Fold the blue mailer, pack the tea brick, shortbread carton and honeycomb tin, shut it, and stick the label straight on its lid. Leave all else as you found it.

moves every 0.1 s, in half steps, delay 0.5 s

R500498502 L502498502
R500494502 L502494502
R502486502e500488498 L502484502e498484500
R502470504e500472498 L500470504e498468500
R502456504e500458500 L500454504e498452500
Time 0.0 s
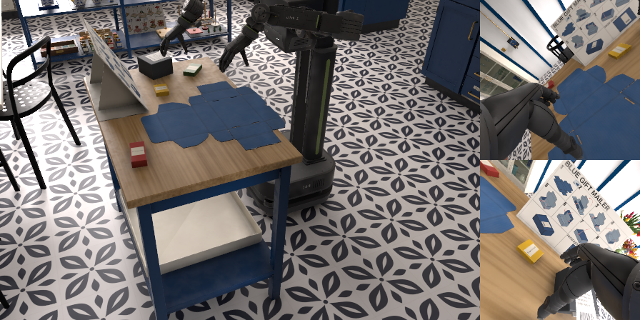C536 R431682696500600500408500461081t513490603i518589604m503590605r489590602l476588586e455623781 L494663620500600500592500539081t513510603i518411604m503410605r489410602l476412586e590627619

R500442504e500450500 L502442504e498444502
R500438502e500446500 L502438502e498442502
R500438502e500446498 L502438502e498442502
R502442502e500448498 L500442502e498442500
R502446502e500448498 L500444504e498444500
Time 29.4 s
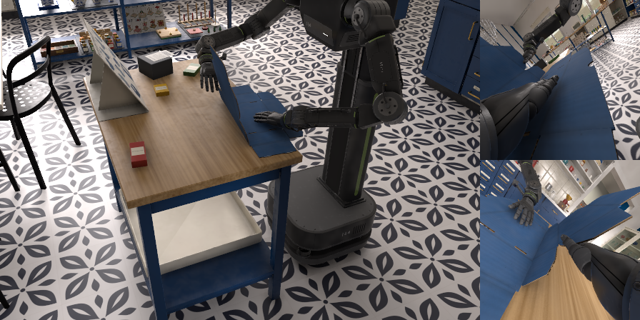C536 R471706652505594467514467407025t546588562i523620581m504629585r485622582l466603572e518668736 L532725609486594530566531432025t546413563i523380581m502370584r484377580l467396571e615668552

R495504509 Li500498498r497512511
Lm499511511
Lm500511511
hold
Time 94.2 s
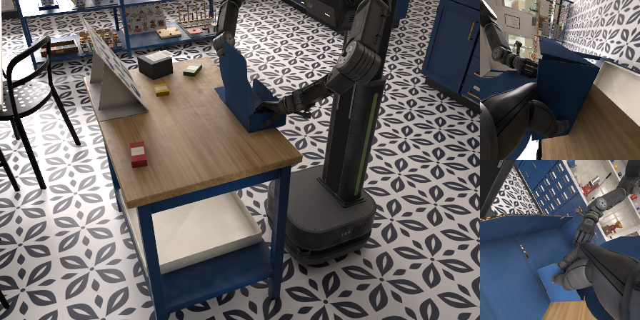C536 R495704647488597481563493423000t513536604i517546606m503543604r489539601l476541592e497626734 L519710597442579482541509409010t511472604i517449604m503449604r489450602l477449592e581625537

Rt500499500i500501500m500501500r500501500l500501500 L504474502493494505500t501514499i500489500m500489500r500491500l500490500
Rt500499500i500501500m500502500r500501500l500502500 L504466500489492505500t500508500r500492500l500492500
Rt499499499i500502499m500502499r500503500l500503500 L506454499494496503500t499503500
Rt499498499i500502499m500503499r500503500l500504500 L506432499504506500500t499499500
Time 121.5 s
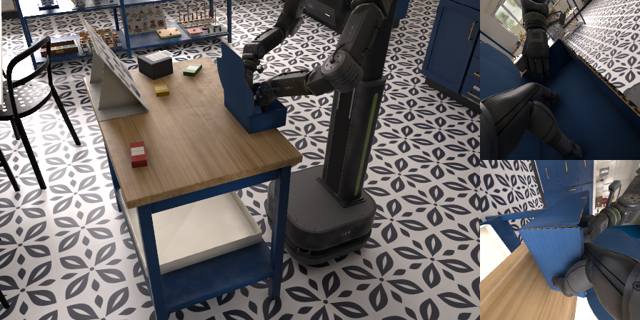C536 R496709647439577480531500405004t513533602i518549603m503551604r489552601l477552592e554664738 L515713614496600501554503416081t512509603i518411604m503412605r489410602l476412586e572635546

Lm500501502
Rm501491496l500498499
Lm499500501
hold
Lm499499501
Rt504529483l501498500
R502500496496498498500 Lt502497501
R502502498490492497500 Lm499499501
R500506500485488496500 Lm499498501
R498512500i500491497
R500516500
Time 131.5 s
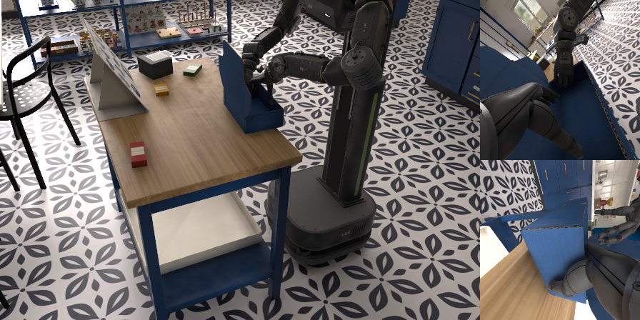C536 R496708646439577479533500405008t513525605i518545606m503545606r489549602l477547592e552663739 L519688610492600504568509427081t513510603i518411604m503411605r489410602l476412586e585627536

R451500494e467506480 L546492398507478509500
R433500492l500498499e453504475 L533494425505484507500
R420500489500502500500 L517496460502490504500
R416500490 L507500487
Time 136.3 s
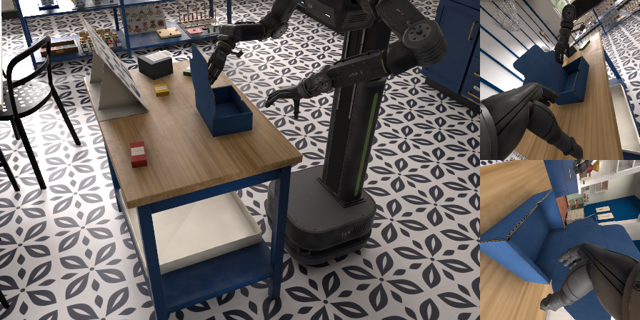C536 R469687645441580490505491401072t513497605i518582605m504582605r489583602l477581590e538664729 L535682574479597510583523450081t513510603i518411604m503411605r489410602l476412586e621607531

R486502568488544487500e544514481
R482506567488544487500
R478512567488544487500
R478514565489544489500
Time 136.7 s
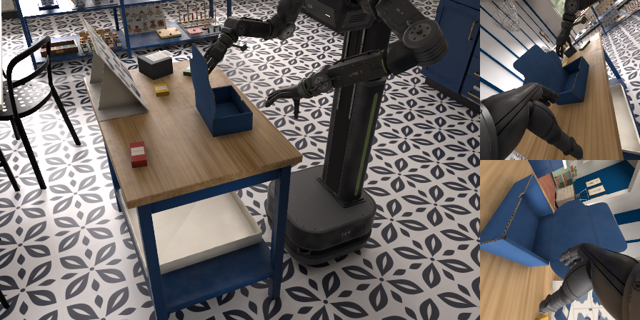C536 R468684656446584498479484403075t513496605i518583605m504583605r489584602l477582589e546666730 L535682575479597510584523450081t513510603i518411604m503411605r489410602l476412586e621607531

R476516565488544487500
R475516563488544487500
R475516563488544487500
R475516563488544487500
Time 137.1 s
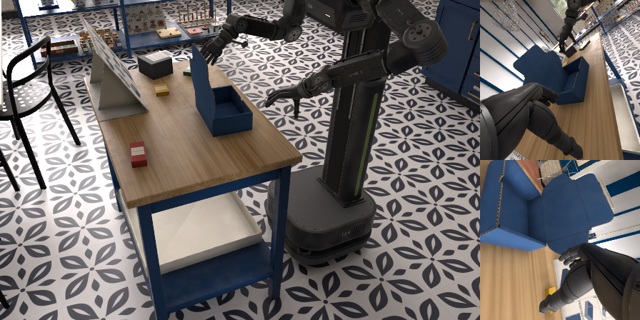C536 R466683668453588504454480413075t513496605i518583605m504583605r489584602l477582589e554668728 L535682575479597510584523450081t513510603i518411604m503411605r489410602l476412586e621607531

R476516565488544487500
R476516565488544487500e491506479
R474514566488544487500e485502492
R473514564488544487500e481500492
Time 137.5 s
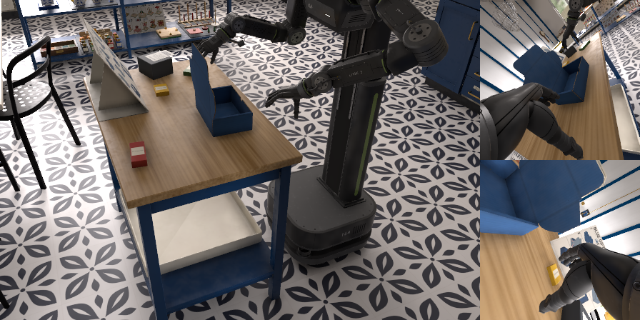C536 R462686679462592509432479430075t513496605i518583605m504583605r489584602l477582589e557670724 L535682575479597510584523450081t513510603i518411604m503411605r489410602l476412586e621607531

R473514564488544487500e478500488
R476514565488544487500e475500495
R476514565488544487500e472498503
R476514565491544489500e470496502
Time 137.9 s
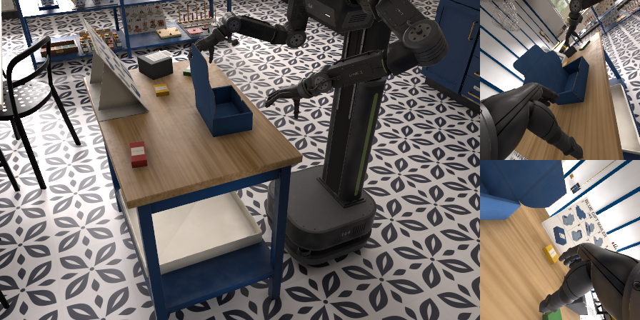C536 R458689690472595510415480451075t513496605i518583605m504583605r489584602l477582589e557671720 L535682574479597510584523450081t513510603i518411604m503411605r489410602l476412586e621607531

R474514566491544489500
R476514565488544487500
R476514565488544487500
R476514565488542487500
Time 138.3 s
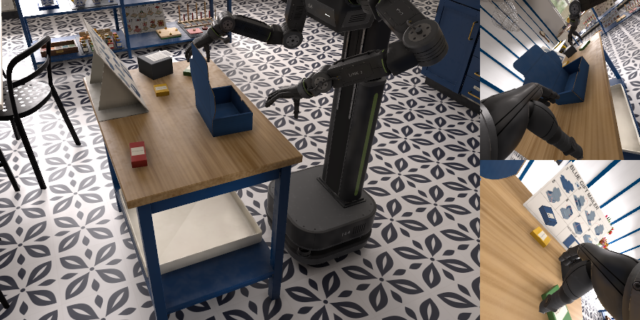C536 R454692700482598509404485476075t513496605i518583605m504583605r489584602l477582589e554671719 L535682575479597510584523450081t513510603i518411604m503411605r489410602l476412586e621607531

R477514563489540489500
R485510544493528493500
R493506525498516496500
R499500508500506498500
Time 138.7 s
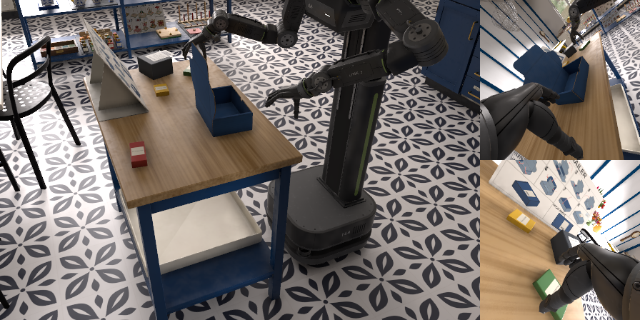C536 R450694711492599506400492502075t513496605i518583605m504583605r489584602l477582589e548670718 L535682575479597510583523450081t513510603i518411604m503411605r489410602l476412586e621607531

hold
hold
hold
R500534504500504500500
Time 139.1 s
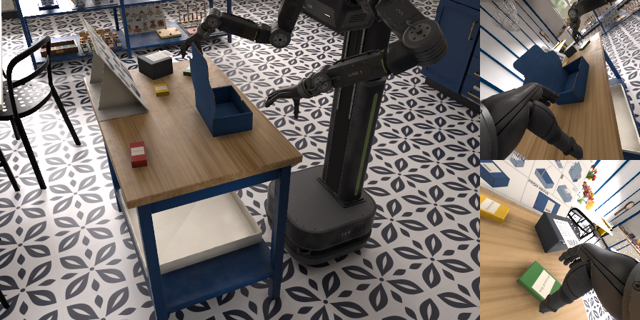C536 R446697721499600500403499525075t513496605i518583605m504583605r489584602l477582589e542669716 L535682575479597510584523450081t513510603i518411604m503411605r489410602l476412586e621607531

R501568506500506500500t500502500i500497500m500497500r500497500l500498501
R503586506i499498500m500499500r500496500
R502580504t500512501i499493501m500496500
R502554500t500502500i500498500
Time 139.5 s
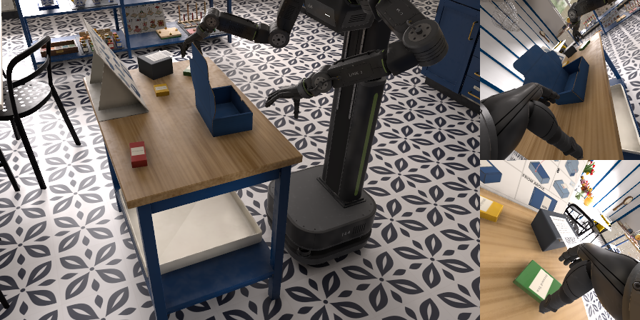C536 R446697722500600500404500528075t513496605i518583605m504583605r489584602l477582589e541669716 L535682575479597510584523450081t513510603i518411604m503411605r489410602l476412586e621607531

R502528500t500509501i500494501m500496500
Rt500497499i500501499m500499500
Rt500498499i500499500m500497500r500497500l500498501
Rt500502499i500495499m500495500r500492500l500496502
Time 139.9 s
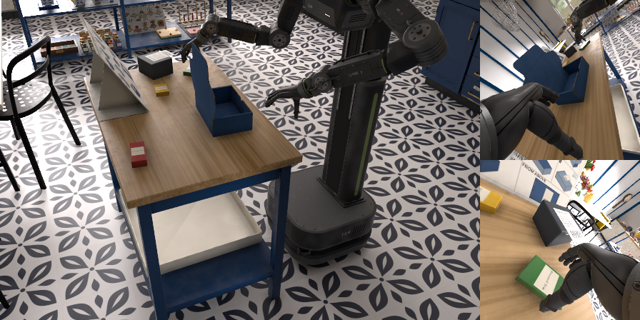C536 R445706723501600500405501530071t513497605i518581605m504582605r489581602l477580590e542670715 L535682575479597510584523450081t513510603i518411604m503411605r489410602l476412586e621607531

Rt500508500i500495500r500490500l500496502
Rt500504500i500496500m500495500r500495500l500496501
Rt500504500i500501500m500495500r500496500l500495501
Rt500503500i500497500m500499500r500499500l500494500
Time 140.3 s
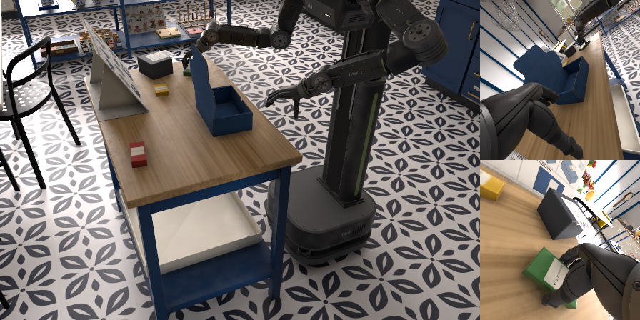C536 R446713722500600500405500530060t513504606i518576606m504578605r489580602l477580590e543670714 L535682575479597510584523450081t513510603i518411604m503411605r489410602l476412586e621607531

Rt501516499i500491500m500497500r501498500
Rt501527496i500485499m500495499r501497500
R502494502t501531494i500485498m500493499r501496500l499501500
R502470502t501531493i500482498m500491499l500499500
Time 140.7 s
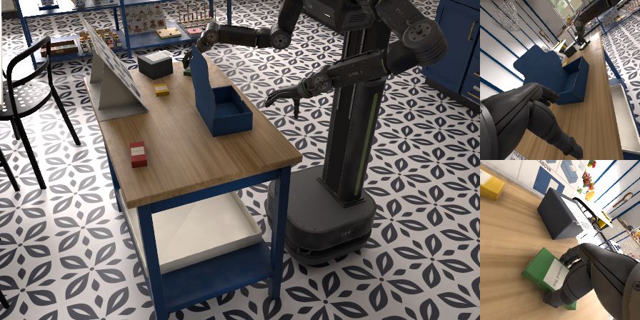C536 R446713722500600500405500530054t513506605i517572605m504573605r489572602l477575592e543670714 L535682575479597510584523450081t513510603i518411604m503411605r489410602l476412586e621607531

R502440502500498502500m500490498r500495500l500498500
R508418499500486500500t501528494l501499500
R514406496500470500500t500525495i499485498m500492499r500496499l500499500
R521404487500458500500t499521496i499487498m500494499
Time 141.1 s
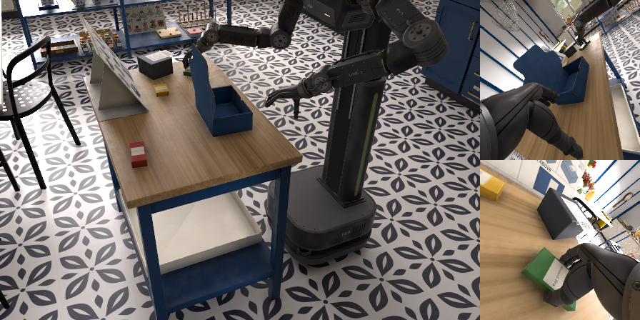C536 R446713722500600500405500530051t513508605i518571605m504571605r490571602l477570592e543670714 L535682575479597510584523450081t513510603i518411604m503411605r489410602l476412586e621607531

R525408477500454500500t499517498i500490499m500495500r500497500l500499500
R533424458498452500500t499514499i500492500m500496500r500498500e509484559
R537444437498452498500t499512499i500494500m500497500e511478573
R541464423498452498500t499511499r500499500e510472579
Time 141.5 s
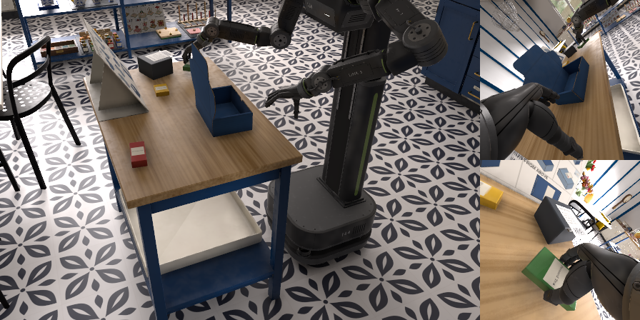C536 R446705722500600500404500528049t514509605i518571605m504571605r490571602l477570592e543670715 L535682575479597510584523450081t513510603i518411604m503411605r489410602l476412586e621607531

R542478414500452498500t499515498i500492499r500498500e505466578
R544488410498452498500t500524496i500487499m500494499r500497500l501499500e497462575
R543492408498452498500t501529494i500485498m500493498e486456570
R543494406498452498500m500492498e476454565
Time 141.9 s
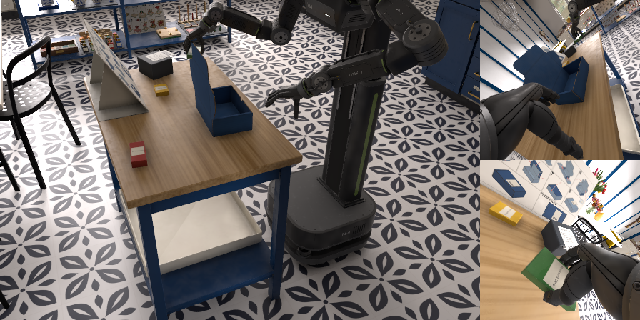C536 R450690719499600501400499504050t513508605i517570605m504571605r489571602l477569592e544668724 L535682575479597510584523450081t513510603i518411604m503411605r489410602l476412586e621607531

R543494408498452498500t500525496e466452556
R543494408498452498500t500522497i500487499m500493499e466466534
R541494408498452498500t500519497i500489499m500494499l500499500
R541494408498452498500t499515498i500491499m500496499r500498500
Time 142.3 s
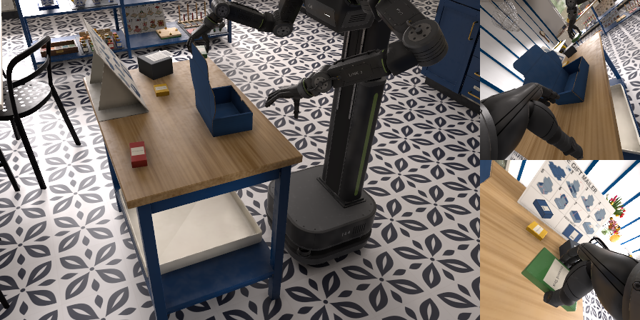C536 R456685705499600501403500476050t513508604i517570605m503571605r489571602l478569592e545663736 L535682575479597510584523450081t513510603i518411604m503411605r489410602l476412586e621607531

R539492407498452500500t499512499i500493500e459490491
R537494407498452500500t499511499m501497500e451484492
R535496407498452498500t499513499
R533498405498452498500t500519498i500491499m500495500
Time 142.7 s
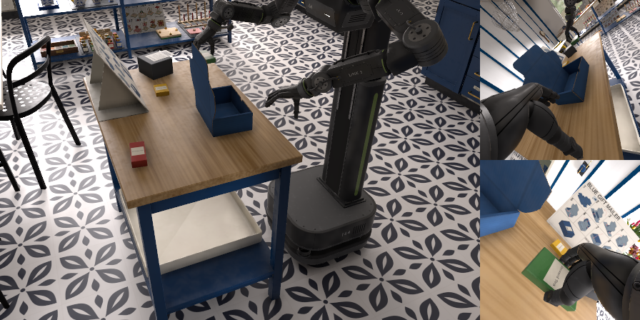C536 R463684689499600501413500450050t513508605i517570605m503571605r489571602l478569592e541656746 L535682575479597510584523450081t513510603i518411604m503411605r489410602l476412586e621607531

R531500404498452498500t501525496i500487498m500493499r500497499l499498500
R529500404498452500500t501526496e446498454
R527500404498452500500t501525496e442494451
R527500404498452500500t501522497i500489499m500494499l500498500
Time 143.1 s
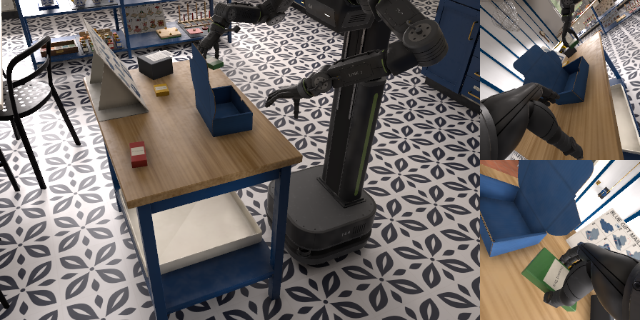C536 R469683674499600501430500428051t512507604i517570605m503571605r489571602l478569592e534654745 L535682575479597510584523450081t513510603i518411604m503411605r489410602l476412586e621607531

R527502404498452500500t500520497m500495499e444496438
R527502402498452500500t500518498i500490499e444492434
R525502402498452500500t500517498i500491499e447492428
R525502402498452498500m500496499e452490421
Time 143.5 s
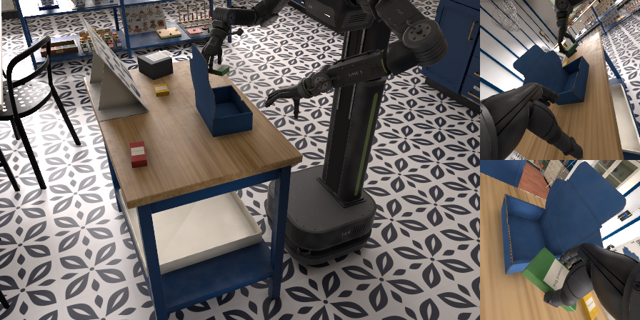C536 R475683657500600501453501412050t512508604i518570605m504570605r489570602l477568591e526654738 L535682575479597510584523450081t513510603i518411604m503411605r489410602l476412586e621607531

R525504402498452498500t500518498e450484417
R525504402498454500500t500520497i500490499m500495499l501498500e455482413
R525506404498454500500
R525506404498452500500
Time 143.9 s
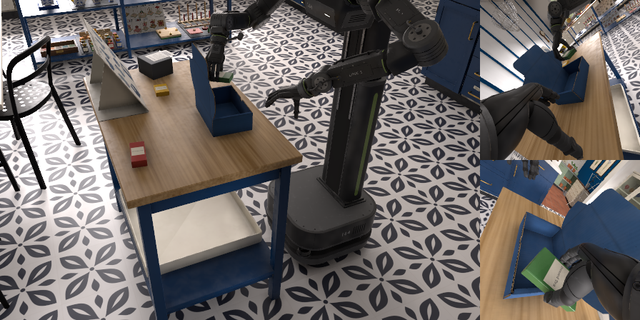C536 R479684641500600501479501402050t513507604i518570605m504570605r489570602l477567591e517654728 L535682574479597510584523450081t513510603i518411604m503411605r489410602l476412586e621607531

R523508409498454500500t500519498e468474405
R516504436500468500500t500518498e474474433
Rt500517498i499491499
R503498492t500516498l499500501
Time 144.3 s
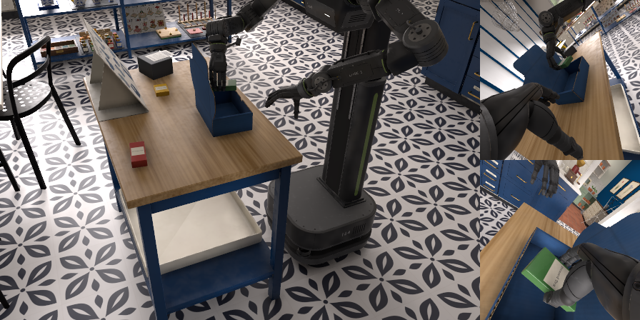C536 R483685624500600500507500400050t513507604i518570605m503570605r489570602l477567591e508651715 L535682574479597510584523450081t513510603i518411604m503411605r489410602l476412586e621607531

hold
R502498502498500500500t500516499
Rl500501500
Ri500491500l501502500
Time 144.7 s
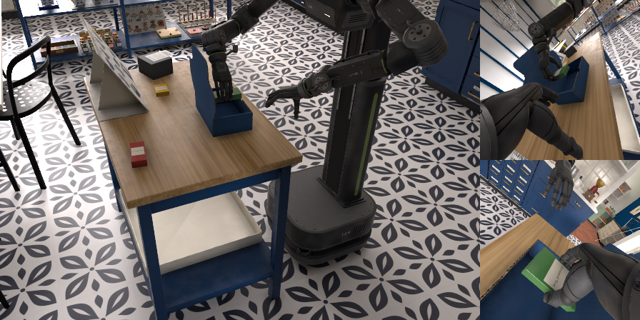C536 R487687609501600500532500405050t513507604i518570605m503570605r489570602l478566591e504648699 L535682574479597510584523450081t513510603i518411604m503411605r489410602l476412586e621607531

R498512502498500502500t500521497i500489499
R496538502498500504500t501525496i500488499m501494499
R494562503498500504500t501526496i500487499m501493499
R498574500498500504500t500525496
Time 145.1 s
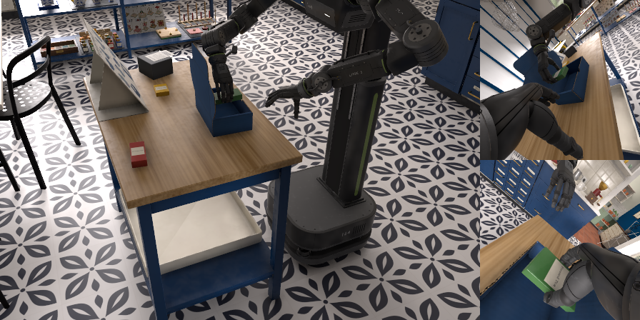C536 R487687608500600500534500406050t513507604i517570605m503570605r489570602l477566592e503647698 L535682574479597510583523450081t513510603i518411604m503411605r489410602l476412586e621607531

R500578502499500506500t500523497i500488499m500494499l499500500
R502580504499500506500t500521497
R502570504497500506500t500519497i500489499
R502552504i500490499m500495499
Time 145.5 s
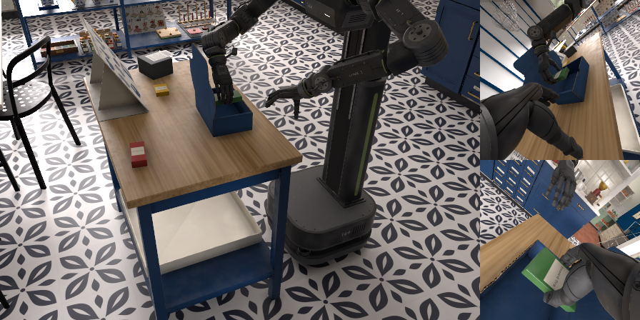C536 R487689608500600500534500406050t513508605i517570605m503570605r489570602l478569592e503648698 L535682574479597510584523450081t513510603i518411604m503411605r489410602l476412586e621607531

R500534502t500518498
R500526502l501500500
R500520502t500509500i500495500m500497500r500499500
Rt500501500i500500501m501500500r500500501l499500500
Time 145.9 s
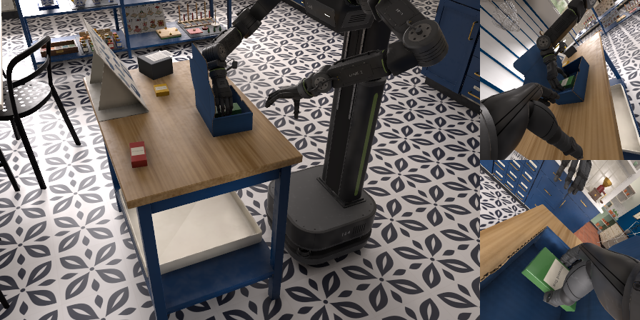C536 R486702607497600499534500406050t513508605i517570605m504570605r489570602l478569592e507651696 L535682574479597510583523450081t513510603i518411604m503411605r489410602l476412586e621607531

Rt500499500i500501500m500501500r500501500l499501500
R502498502500500500500t500499500i500502500m500502500r500502500l499502500
Rt500498500i500502500m500502500r500503499l501501500
Rt500498500i500503500m500503500r500503500l500503500
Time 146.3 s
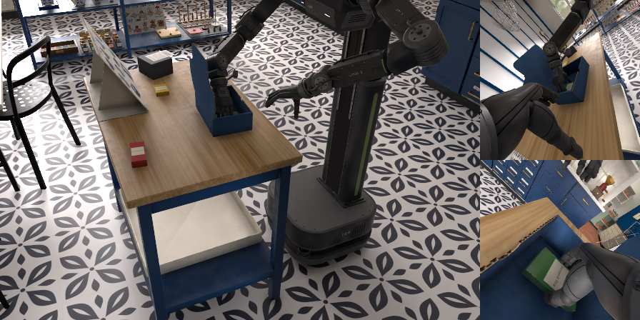C536 R486710608495600498534500406050t513508604i517570605m504570605r489570602l477569592e509654695 L535682574479597510584523450081t513510603i518411604m503411605r489410602l476412586e621607531

Rt500493500i500507500m500507500r500507500l500506499
Rt500494500l500506499
Rt500496500l500505498
Rr501502500l500504498
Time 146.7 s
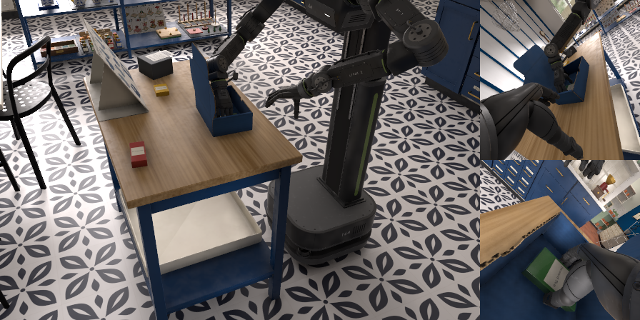C536 R486712608495600498534500406054t513505605i517572605m504572605r489572602l477571592e510654695 L535682574479597510583523450081t513510603i518411604m503411605r489410602l476412586e621607531

R500482504
R500454504t500501500
R500428502
R500412502
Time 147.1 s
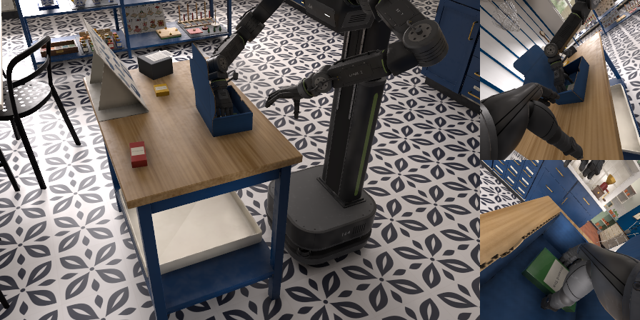C536 R486712607495600498534500406067t512499605i517579606m504579605r489579602l477577591e510654695 L535682574479597510583523450081t513510603i518411604m503411605r489410602l476412586e621607531

R503404508500508500500t500498500i500502500m500502500r500502500l499505498
R508394517498520498500
R509402543496532498500
R505426576494538499500t500499500
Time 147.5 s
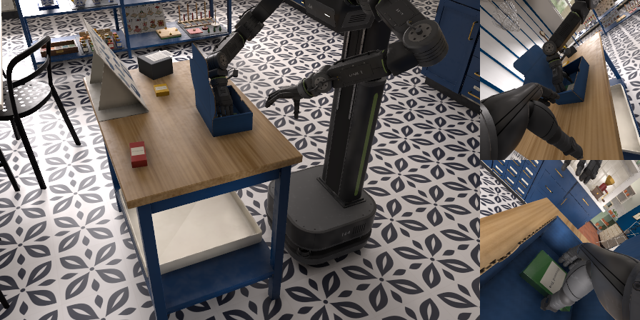C536 R486708608495600498534500406067t512499605i517579606m504579605r490580602l478577591e509653695 L535682574479597510583523450081t513510603i518411604m503411605r489410602l476412586e621607531

R500454603494540499500
R496478619494540497500
R495490626494540497500
R495496627494540497500
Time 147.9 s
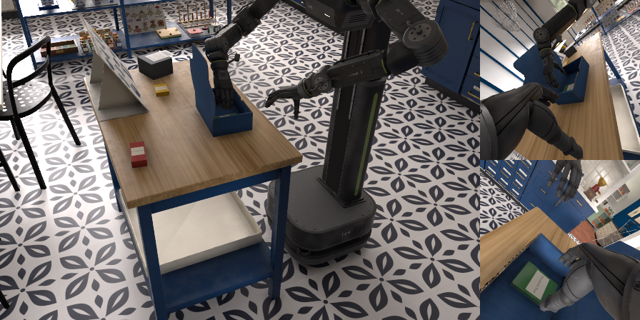C536 R486691609495600498528499404071t512498605i517581606m504581605r490581602l477581590e506650700 L535682574479597510583523450081t513510603i518411604m503411605r489410602l476412586e621607531

R495498629494540499500
R495498629494542499500
R495498629494542499500
R495500629494540499500
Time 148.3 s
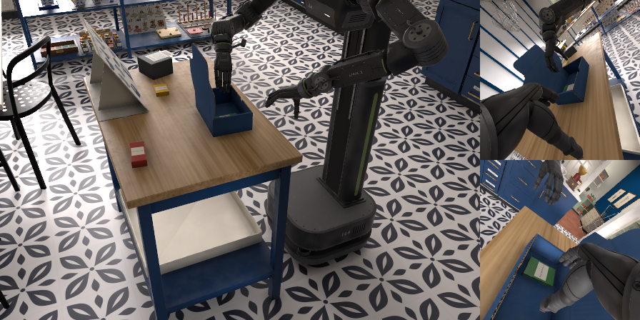C536 R486683625495600495504495400072t512497605i517581606m504581605r490582602l477581589e508650718 L535682574479597510583523450081t513510603i518411604m503411605r489410602l476412586e621607531

R495500629496540497500
R495500627496540498500
R495498627496542498500
R495498627494542499500
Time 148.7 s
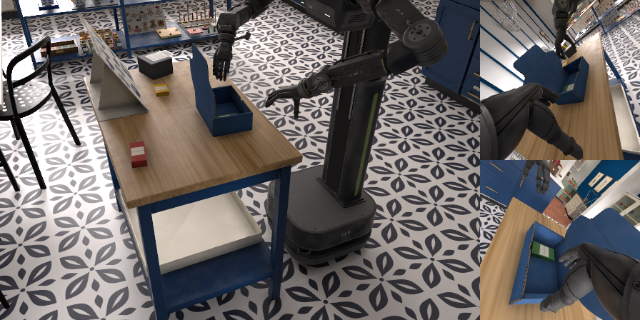C536 R485683646494599492480491402072t512497605i517581606m504581605r490582602l477581589e516646740 L535682575479597510583523450081t513510603i518411604m503411605r489410602l476412586e621607531

R498496603496532498500e512372553
R501498560498518498500
hold
hold
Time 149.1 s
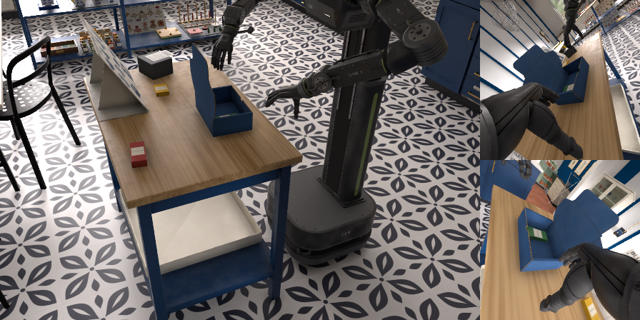C536 R484682668493599490457488410072t512497605i517581606m504581605r490582602l477581589e525633759 L535682575479597510583523450081t513510603i518411604m503411605r489410602l476412586e621607531

hold
hold
hold
R502498502
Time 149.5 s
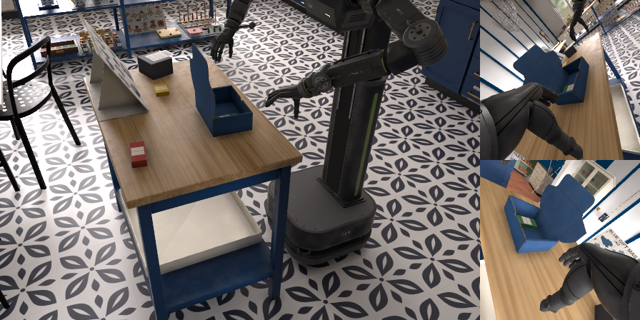C536 R483682683492599488442486420072t512497605i517581606m504581605r490582602l477581589e529613769 L535682575479597510584523450081t513510603i518411604m503411605r489410602l476412586e621607531

B500502500
B500506500
B500513500
B500520500
B500527500
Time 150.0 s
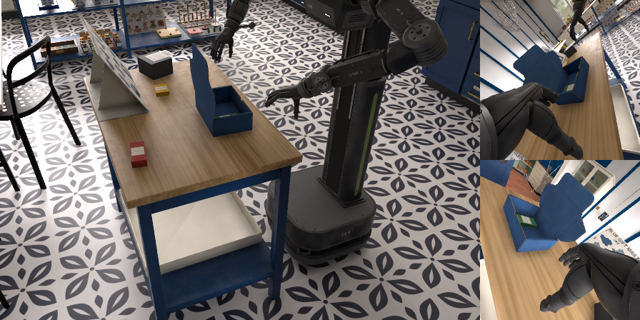C536 R483682684492599489442486420072t512497605i517581606m504581605r490582602l477581589e529612769 L535682575479597510583523450081t513510603i518411604m503411605r489410602l476412586e621607531

B501534500
B501540499
B500545499
B500550500
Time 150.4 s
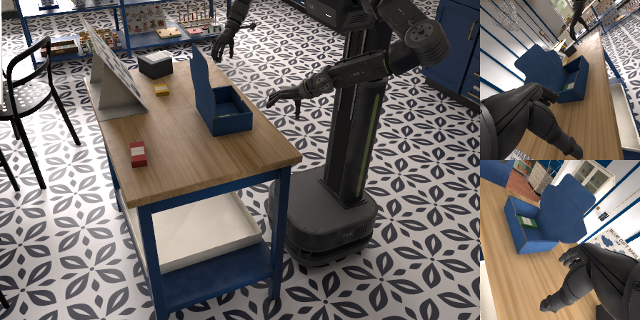C536 R484682681492599489442486420072t512497605i517581606m504581605r490582602l477581589e530612767 L536682572479597509584522450081t513510603i518411604m503411605r489410602l476412586e622607528

B501555500
B501559500
B501562500
B501565499
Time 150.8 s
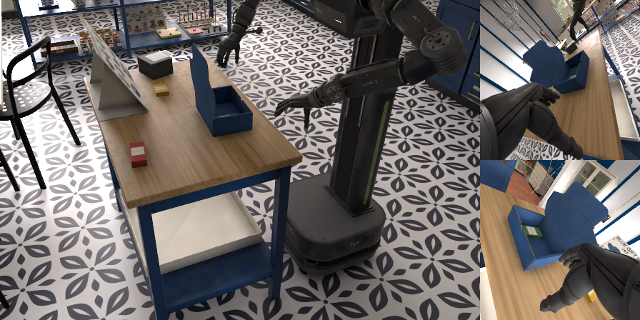C536 R491682666492599489442486420072t512497605i517581606m504581605r490582602l477581589e536612754 L542682557479597510583523450081t513510603i518411604m503411605r489410602l476412586e627607515

B501567499
B500569500
B500569500
B501569499
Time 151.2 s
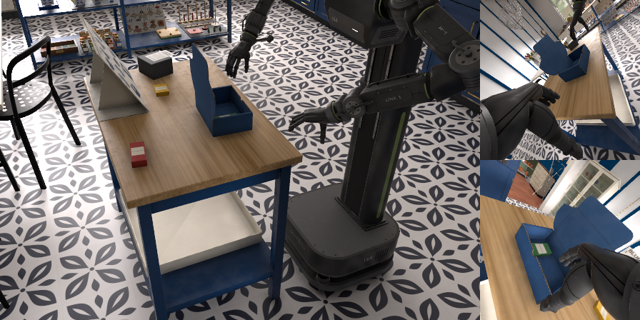C536 R500682643492599489442486420072t512497605i517581606m504581605r490582602l477581589e545612732 L552682534479597510583523450081t513510603i518411604m503411605r489410602l476412586e637607493

B501568499
B501567500
B501564500
B501561499
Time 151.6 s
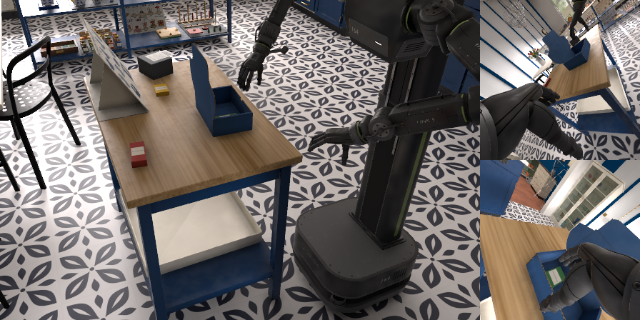C536 R512682616492599489442486420072t512497605i517581606m504581605r490582602l477581589e557612705 L564682506479597510583523450081t513510603i518411604m503411605r489410602l476412586e648607465

B500558499
B500554500
B500549500
B501544500
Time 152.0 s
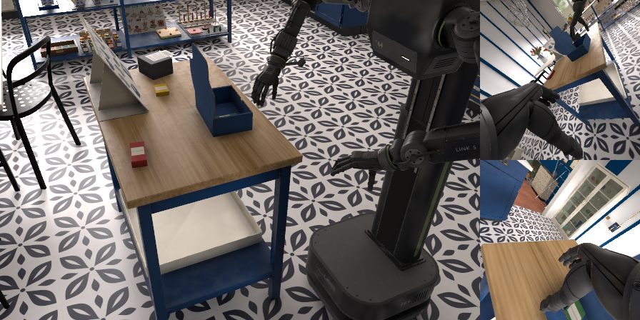C536 R524682588492599489442486420072t512497605i517581606m504581605r490582602l477581589e569612677 L576682478479597510583523450081t513510603i518411604m503411605r489410602l476412586e660607438

B501538500
B500532500
B500526500
B500519500
